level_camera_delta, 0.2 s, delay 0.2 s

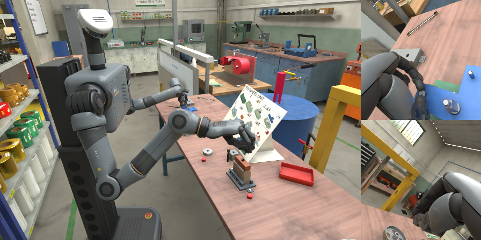R 195 368 542, 62 77 -15, 75 -64 -17, 0, tips 16 41 123, 24 52 125, 6 50 124, -13 41 61. L 6 605 1471, 0 100 0, -37 0 -93, 0, tips 18 -34 107, 25 -57 109, 6 -44 68, -13 -40 60. Base. Camera 1485, -1 44 90, 100 3 0

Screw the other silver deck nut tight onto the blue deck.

R500500500t500503499i500498500m500499499r500500500 L501498500500524500501t503478488i498522484m500500496r500499498 B500500500
